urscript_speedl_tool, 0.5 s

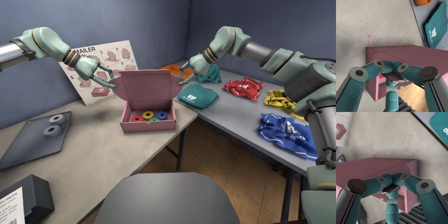R 66 260 512, -63 76 16, 61 61 -51, 1, tips 0 -7 146, 7 3 146, -9 6 147. L -262 260 486, 60 76 25, 52 -61 60, 1, tips 0 8 146, 7 -2 146, -9 -5 147. Base. Camera 1292, 0 67 74, 100 0 0

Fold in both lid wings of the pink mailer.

speedl(in_tool([-0.040, 0.016, 0.001, 0.00, 0.00, 0.72]), a=5) # right
rq_move(255) # right
set_thumb([0.000, 0.000, 0.000]) # right
set_index([-0.001, 0.003, 0.000]) # right
set_middle([-0.002, -0.001, 0.000]) # right
speedl(in_tool([-0.040, -0.016, 0.000, 0.01, 0.00, -0.73]), a=5) # left
rq_move(255) # left
set_thumb([0.000, 0.000, 0.000]) # left
set_index([0.000, -0.002, 0.000]) # left
set_middle([-0.001, 0.002, 0.001]) # left
set_base([0.000, 0.000, 0.000])
